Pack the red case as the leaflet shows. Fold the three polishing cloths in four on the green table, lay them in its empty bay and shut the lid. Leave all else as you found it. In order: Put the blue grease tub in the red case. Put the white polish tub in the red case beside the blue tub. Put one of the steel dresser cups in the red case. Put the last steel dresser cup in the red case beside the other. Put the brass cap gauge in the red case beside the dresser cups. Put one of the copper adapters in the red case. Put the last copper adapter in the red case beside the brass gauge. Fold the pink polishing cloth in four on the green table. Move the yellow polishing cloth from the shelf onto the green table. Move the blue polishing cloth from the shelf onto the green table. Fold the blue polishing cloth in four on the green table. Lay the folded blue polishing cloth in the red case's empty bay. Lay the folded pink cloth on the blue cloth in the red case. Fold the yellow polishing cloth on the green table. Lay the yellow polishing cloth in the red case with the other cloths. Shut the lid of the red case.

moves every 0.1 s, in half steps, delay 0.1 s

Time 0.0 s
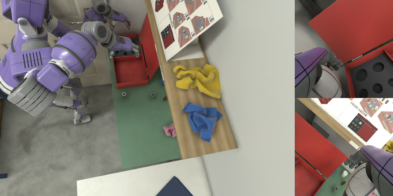C568 R490680374500600500594500533096t515488623i521606624m504606625r487607622e430630299 L480735458500600500406500467096t515512623i521394624m504394625r487393622e420746432

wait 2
R497506503505504505500
R490512509511508512500e500500500
R485520514519512518500e498500501
R480524520525520524500e498500501
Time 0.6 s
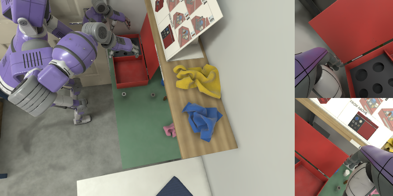C568 R488683376493599508596504528096t515488623i521606624m504606625r487607622e430630299 L480735458500600500406500467096t515512623i521394624m504394625r487393622e420746432

R476528525533528533500e499502498
R474530527540534541500e501502498
R475528531546542548500e501502496
R476526533550554555500e499502498
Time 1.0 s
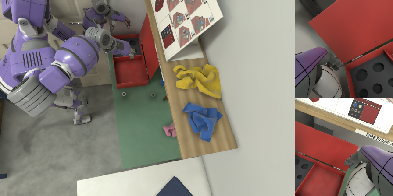C568 R483688382474590535597523512096t515488623i521606624m504606625r487607622e431630299 L480735458500600500406500467096t515512623i521394624m504394625r487393622e420746432

R482520534553564561500e499502496
R494512531554574566500e499502496
R508510523559586576500e499502496
R527510509558594578500e497504495
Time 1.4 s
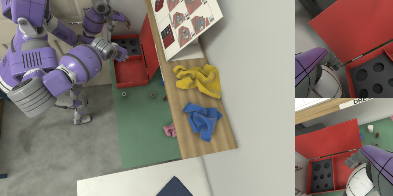C568 R481690391474544586567572483096t515488623i521606624m504606625r487607622e430631298 L480735458500600500406500467096t515512623i521394624m504394625r487393622e420746432

R544514493557604584500e497504495
R556524471556612587500e497502495
R567536447557622591500e495500495
R570556420557630593500
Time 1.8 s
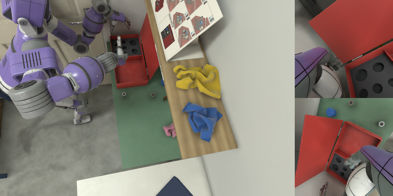C568 R493692388529507595505599491096t515488623i521606624m504606625r487607622e430631296 L480734458500600500406500467096t515512623i521394624m504394625r487393622e420746432

R561574391553636592500
R540592368550642590500
R513606350549648586500
R485602355545644579500
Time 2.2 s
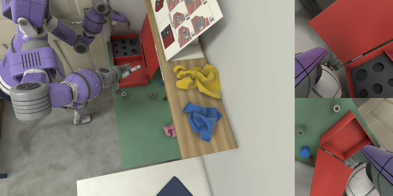C568 R506710360593523530464576553096t515488623i521606624m504606625r487607622e428633295 L480735458500600500406500467096t515512623i521394624m504394625r487393622e420746432

R475566405543616563500e495502495
R477536452544594551500e496506491
R478520481544578540500e497508490
R477516490541572539500e497508490
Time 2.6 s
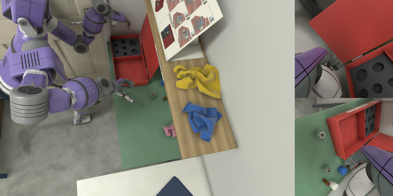C568 R500725340572563473499540592096t515488623i521606624m504606625r487607622e427634293 L480735458500600500406500467096t515512623i521394624m504394625r487393622e420746432

R472516495541568539500e497510488
R469516502539566539500e497512488
R469512506534560537500e497512490
R470508512532552535500e497510490
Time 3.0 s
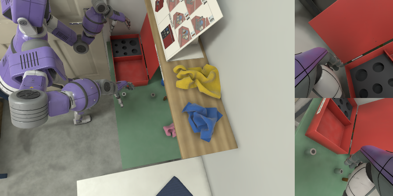C568 R492729339534588468539518590096t515488623i521606624m504606625r487607622e427637290 L480735458500600500406500467096t515512623i521394624m504394625r487393622e420746432

R479498522532544529500
R492488531532534521500
R500482533529526515500
R504480530526520514500
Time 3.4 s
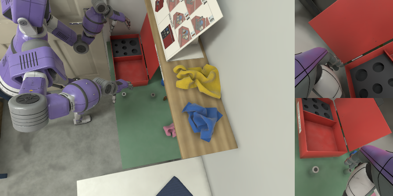C568 R488729345509598484562507578096t515488623i521606624m504606625r487607622e426639288 L480735458500600500406500467096t515512623i521394624m504394625r487393622e420746432

R503484526521516511500e500510492
R501488518517512508500e499504498
R501490512512508505500
hold
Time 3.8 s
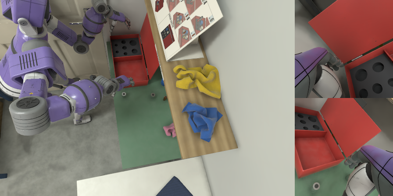C568 R488725350500600498570501571096t515488623i521606624m504606625r487607622e426641287 L480735458500600500406500467096t515512623i521394624m504394625r487393622e420746432

R501498502502502499500
hold
hold
hold
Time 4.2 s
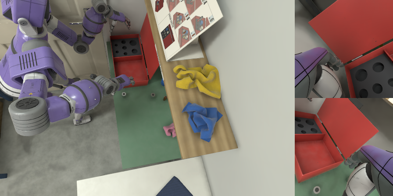C568 R488725351500600500572500570096t515488623i521606624m504606625r487607622e426641287 L480735458500600500406500467096t515512623i521394624m504394625r487393622e420746432

hold
B501496503
B501490509
B502483515
B503478519
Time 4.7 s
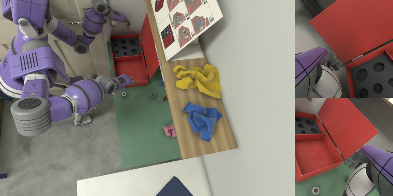C568 R490725351500600500570500572096t515488623i521606624m504606625r487607622e430641285 L480735458500600500407500464096t515512623i521394624m504394625r487393622e421746430

B505474522
B505470525
B506467528
B506465531
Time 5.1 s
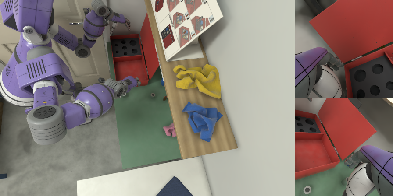C568 R499725348500600500564500577096t515488623i521606624m504606625r487607622e444641278 L481735455500600500409500458096t515512623i521394624m504394625r487393622e424746422

B506465531
B505466530
B505468528
B505470526
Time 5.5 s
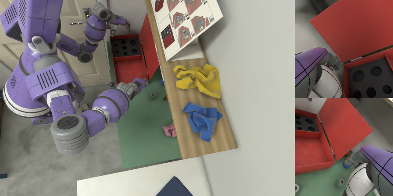C568 R510725347500600500557500582096t515488623i521606624m504606625r487607622e461641272 L482735451500600500414500449096t515512623i521394624m504394625r487393622e428746414

B505474522
B504478519
B502484514
B501490509
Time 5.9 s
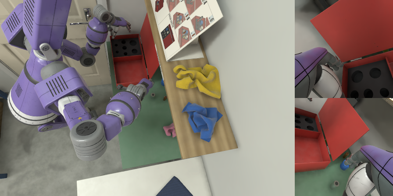C568 R517725346500600500552500585096t515488623i521606624m504606625r487607622e472641269 L483735449500600500417500445096t515512623i521394624m504394625r487393622e431746408

hold
hold
hold
Rm500499500
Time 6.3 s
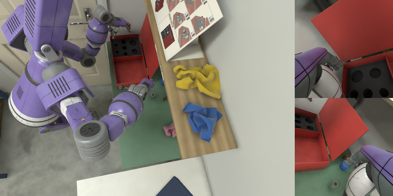C568 R517725347500600500552500586096t515488623i521606624m504606625r487607622e473641269 L483735449500600500417500444096t515512623i521394624m504394625r487393622e431746408

Ri498500500m500485500r500492501
Ri496500500m500453485r500462496
Ri495500500m501446465r502438471
Rm502461454r502448450
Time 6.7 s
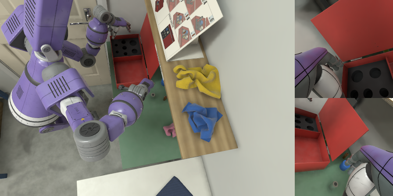C568 R517725347500600500552500586079t515488623i517606624m504560609r487564614e473641269 L483735449500600500417500444096t515512623i521394624m504394625r487393622e431746408

Ri498500500m502484466r503475455
Rr501496475
hold
Rr500501496
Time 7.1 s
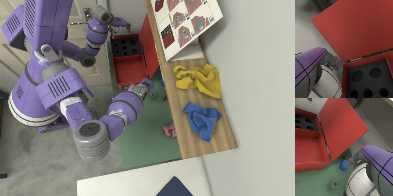C568 R517725347500600500552500586072t515488623i515605624m506544575r490540568e473641269 L483735449500600500417500444096t515512623i521394624m504394625r487393622e431746408

Rm500500499 L500500500501500498500
L498500499504500493500e486510502
L495502495507502488500e470522504
L493504496511504480500e452532506
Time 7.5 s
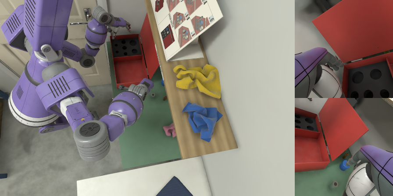C568 R517725347500600500552500586072t515488623i515606624m506544574r490540566e473641269 L482735448505600503417506445096t515512623i521394624m504394625r487393622e428748408

L490504494514504476500e437540504
L490504494516504473500e426542503
L490504492517504471500e418540503
L490506492517504471500e412538502
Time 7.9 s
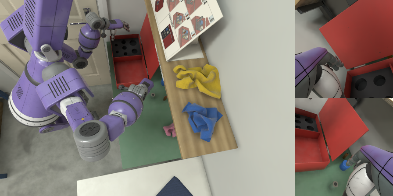C568 R517725347500600500552500586072t515488623i515606624m506544574r490540566e474641269 L481735447525596514419528449096t515512623i521394624m504394625r487393622e413757409

L490506492517504471500e404532504
L490506494515504471500e402524505
L490508494515504471500e398518506
L490508494517504471500e394512507
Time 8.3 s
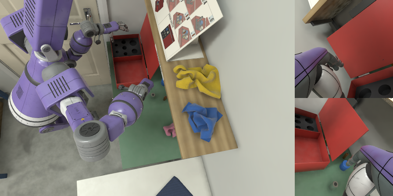C568 R517725347500600500552500586072t515488623i515606624m506544574r490540566e474641269 L480736446545586524426551456096t515512623i521394624m504394625r487393622e392763411

L492506492517504471500e398504506
L492506492517504471500e402498505
L492508494517504471500e413494500
L493508496517506471500e424492485
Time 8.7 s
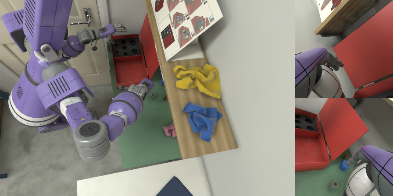C568 R517725347500600500552500586072t515488623i515606624m506544574r490540566e474641269 L479737445563571533438571466096t515512623i521394624m504394625r487393622e372762412

L486510493517506471500e432492468
L475512492515506471500
L458518488514508476500
L436522486511510479500
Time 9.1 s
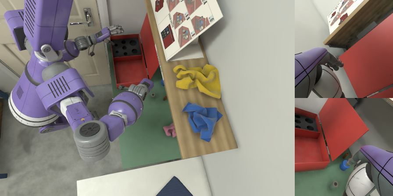C568 R517725347500600500552500586072t515488623i515606624m506544574r490540566e473641269 L472739443579551536454586479096t515512623i521394624m504394625r487393622e357760404

L421526481509510479500
L414526481508510481500
L412530480507508486500
L414532481504504491500
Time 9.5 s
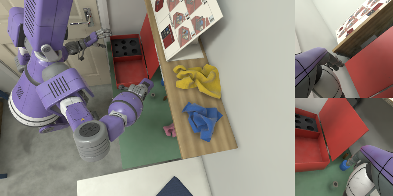C568 R517725347500600500552500586072t515488623i515606624m506544574r490540566e473641269 L456744439586540532463592486096t515512623i521394624m504394625r487393622e338750392

L413534481503502495500
L415532483
L415534483
L421530483e464446472
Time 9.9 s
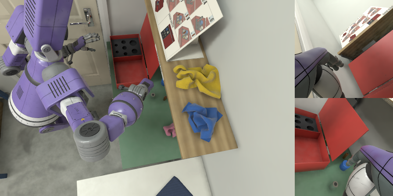C568 R517725347500600500552500586072t515488623i515606624m506544574r490540566e473641269 L437751435587537532465593488096t515512623i521394624m504394625r487393622e326737381

L434526486e464452489
L452520492e474466503
L474512496e483480506
L490504501
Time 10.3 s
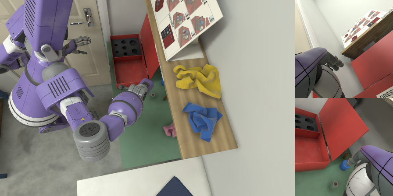C568 R517725347500600500552500586072t515488623i515606624m506544574r490540566e473641269 L426755433587537532465593487096t515512623i521394624m504394625r487393622e320729381

L498502501
hold
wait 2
R502502501500498500500
R510508506502492499500
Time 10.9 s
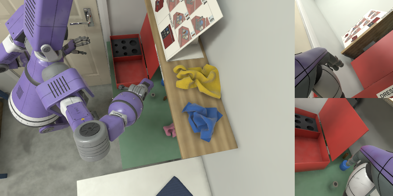C568 R518725347500600500551500586072t515488623i515606624m506544574r490540566e474641269 L426755433587537532465593487096t515512623i521394624m504394625r487393622e320729381

R517514508501488498500e525544483
R521520509501486498500e530560480
R526526512503482495500e534574479
R528532511505480495500e533590477
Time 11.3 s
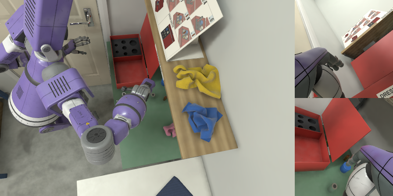C568 R521728349502600501543498590072t515488623i515606624m506544574r490540566e480654265 L426755433587538532465593487096t515512623i521394624m504394625r487393622e320729381

R531538508507480496500e530600480
R531542506507482496500e525610485
R528548503505484497500e517616487
R525552500506486498500e508612492
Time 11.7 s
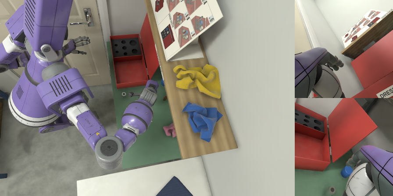C568 R528737350504600506530493595072t515488623i515606624m506544574r490540566e485677261 L426755433587538532465593487096t515512623i521394624m504394625r487393622e320729381

R520554499506488498500e501602498
R514554496506488500500e497596503
R509548496506490500500e490580503
R505540495504494501500e488562503
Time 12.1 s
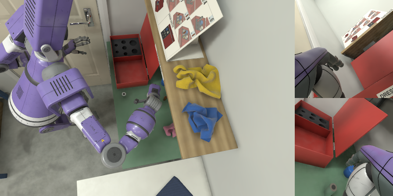C568 R532749350503599512520488597072t515488623i515606624m506544574r490540566e485698261 L426755433587538532465593487096t515512623i521394624m504394625r487393622e320729381

R503530497504496501500e491546504
R501518498e495526503
hold
hold
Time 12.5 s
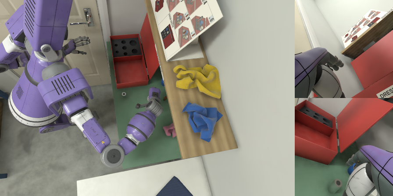C568 R532754349502599514518486597072t515488623i515606624m506544574r490540566e483704261 L426755433587538532465593487096t515512623i521394624m504394625r487393622e320729381

hold
hold
R508502508498500501500t500503501i500498501
R519504518496498501500t500508502i500492502
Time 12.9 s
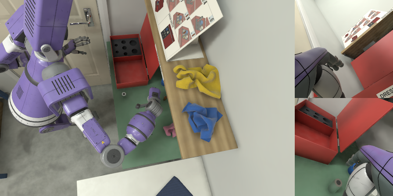C568 R533754350502599513518487597069t515489624i515604624m506544574r490540566e484705262 L426755433587537532465593487096t515512623i521394624m504394625r487393622e320729381

R535506532496498499500t500511501i500488501
R547506546494496500500t500511500i500490500
R551508553492496502500t500508501i500494501m500500499r500500499
R554508558492496500500t500499500i500502500m499500500r500499500
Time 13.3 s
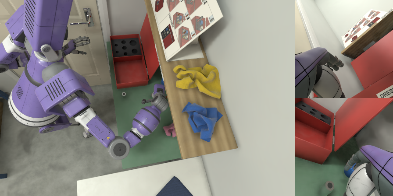C568 R543756360501600508515492598051t515502625i515592627m506544574r490540566e491717276 L426755433587538532465593487096t515512623i521394624m504394625r487393622e320729381

R549508562494498500500t500504500i500497500m500500501r500499500
R544510567494500500500t501520499i501481499m500500498r500500498
R541510570494500500500t500499499i500503499m501500500r500501500
R537510571494500500500t499494499i499507499
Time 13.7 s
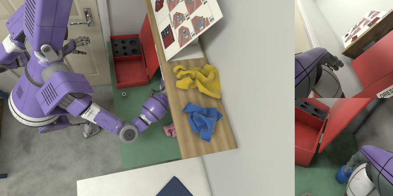C568 R552758372500600504514496599036t516512625i516582626m506544573r490540565e500722295 L426755433587538532465593487096t515512623i521394624m504394625r487393622e320729381

R534510568496500499500m500500501
R531510562495500497500
R525508549t500499500
R516506531498502499500
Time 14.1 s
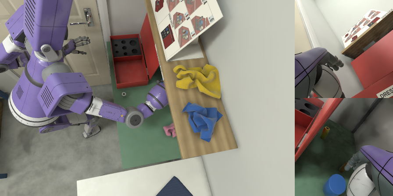C568 R559760386500600500514500599051t515502624i515592625m506544574r490541566e505722312 L426755433587538532465593487096t515512623i521394624m504394625r487393622e320729381

R507502513
R503500503
hold
hold
R498506501t500504500i500498500
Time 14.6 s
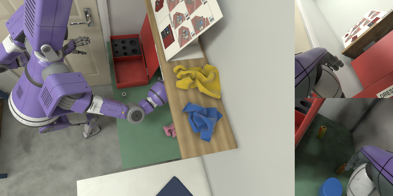C568 R560760387500600500515500599051t515502624i515592625m506544574r490541566e505721314 L426755433587538532465593487096t515512623i521394624m504394625r487393622e320729381

R498514499t500505500i500495500
R498524499
R498530499t500505500i500496500
R498532499t501515500i501487500m500500498r500500498
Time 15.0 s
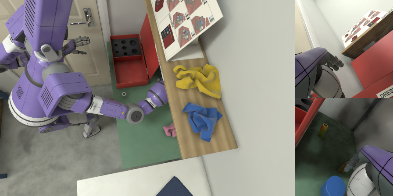C568 R559765387500600500515500599041t515508624i515586625m506544574r490541566e504723314 L426755433587538532465593487096t515512623i521394624m504394625r487393622e320729381

R498532499t500500501i500499500m500500501r500499500
R498526501t500496500i500503500m500500501r500500501
R500518500r500500501
hold
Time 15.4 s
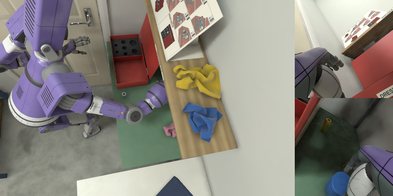C568 R559770387500600500515500599041t515508625i515586626m506544574r490540566e503725314 L426755433587538532465593487096t515512623i521394624m504394625r487393622e320729381

hold
hold
Rt500506500i500496500
hold
Rt500506500i500496500
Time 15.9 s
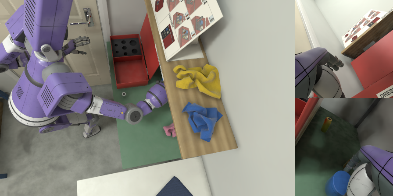C568 R559770387500600500515500599036t515512624i515583626m506544574r490540566e503725314 L426755433587538532465593487096t515512623i521394624m504394625r487393622e320729381

Rt500504500i500495500
Rt500503500
Rt500503500i500495500
Rt500503500i500495500
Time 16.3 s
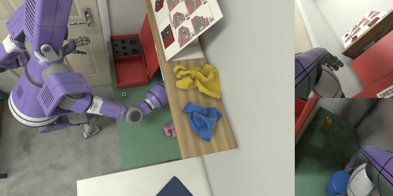C568 R559770387500600500515500599030t515516624i515578626m506544574r490540566e503725314 L426755433587538532465593487096t515512623i521394624m504394625r487393622e320729381

Rt500499500i500499500
Rt501505499i501494499m500500499r500500499
Rt501511498i501489498m500500497r500500497
Rt501515498i501486498
Rm500500497r500500497
Rt501515498i502485498m500500497r500500497
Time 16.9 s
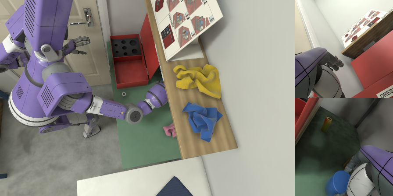C568 R559770387500600500515500599028t515517624i515576625m506544571r490540562e503725314 L426755433587538532465593487096t515512623i521394624m504394625r487393622e320729381

Rm500500497
Rm500500497r500500497
hold
Rm500500497r500501497
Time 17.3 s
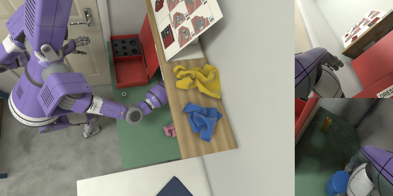C568 R559770387500600500515500599028t515517624i516576626m506544567r490540559e503725314 L426755433587538532465593487096t515512623i521394624m504394625r487393622e320729381

R500494500
R500480500m500500497r500501498
R498462494
R495444489
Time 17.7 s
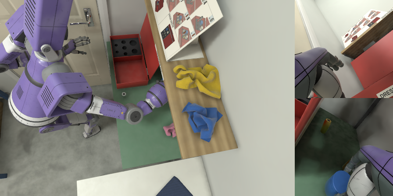C568 R559765386501600500515500599028t515517624i516576626m506544564r490542557e504724313 L426755433587538532465593487096t515512623i521394624m504394625r487393622e320729381

R485444475m500501498r500501499
R476456457
R468474440501502502500e489492424
R463484429
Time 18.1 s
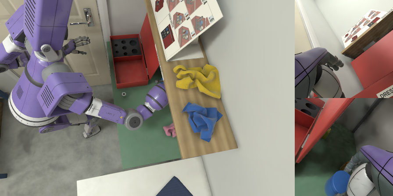C568 R553756376501600500516500599028t515517624i516576626m506545562r490543556e503722302 L426755433587538532465593487096t515512623i521394624m504394625r487393622e320729381

R458490424501504502500
R452490428501506502500
R445490438501510502500
R435486451500514500500
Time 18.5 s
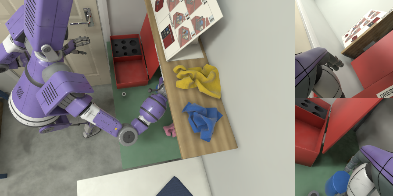C568 R544754363500600500520500598028t515517624i516576626m506545562r490543556e495718282 L426755433587537532465593487096t515512623i521394624m504394625r487393622e320729381

R428482461498518501500
R422482469499522502500
R419482484501522502500
R422482504501520502500
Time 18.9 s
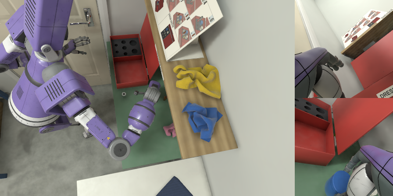C568 R527751356501600500535500594028t515517624i516576626m506545562r490543556e488707266 L426755433587537532465593487096t515512623i521394624m504394625r487393622e320729381

R426482524501520502500
R432484540501518502500
R442488554501516502500
R451490566501514502500
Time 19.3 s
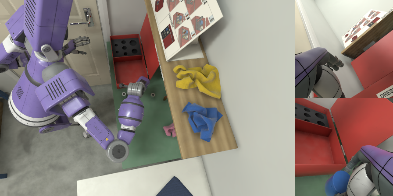C568 R512747364500600500548500588028t515517624i516576626m506545562r490543556e489712270 L426755433587537532465593487096t515512623i521394624m504394625r487393622e320729381

R464492576500512500500
R476496583500508500500
R481498587500506500500
R482500589498506501500
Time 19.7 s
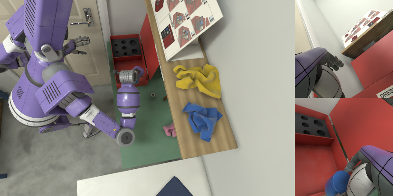C568 R506746382500600500554500584028t515517624i516576626m506545562r490543556e495727292 L426755433587538532465593487096t515512623i521394624m504394625r487393622e320729381

R482500589500506500500
R482500589500506500500
R483500585500506500500
R483500585500506500500
